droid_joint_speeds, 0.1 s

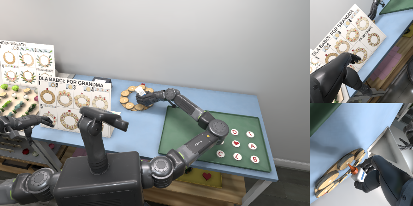R joints 104 63 -82 100 130 -40 -143, 630 -182 68, 87 42 -25, -49 80 -35, 38, tips 16 19 125, 21 72 125, 5 72 125, -12 71 122, -28 69 109. L joints 105 96 -42 130 120 -84 6, 340 309 146, 3 -3 -100, -79 61 -4, 96, tips 15 12 123, 21 -106 124, 4 -106 125, -13 -107 122, -28 -104 102. Torso joints 108. Base. Camera -246 -168 880, 70 -7 -71, -11 -99 -1

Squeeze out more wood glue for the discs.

[0.09, -0.01, 0.04, 0.00, -0.04, -0.08, 0.13, 0.76, 0.000, 0.000, 0.000, 0.000, 0.000, 0.000, 0.000, 0.000, 0.000, 0.000, 0.000, 0.000, 0.000, 0.000, 0.000, 0.00, 0.00, 0.00, 0.00, 0.00, 0.00, 0.00, 0.00, 0.000, 0.000, 0.000, 0.000, 0.000, 0.000, 0.000, 0.000, 0.000, 0.000, 0.000, 0.000, 0.000, 0.000, 0.000, 0.000, 0.000, 0.000, 0.00]
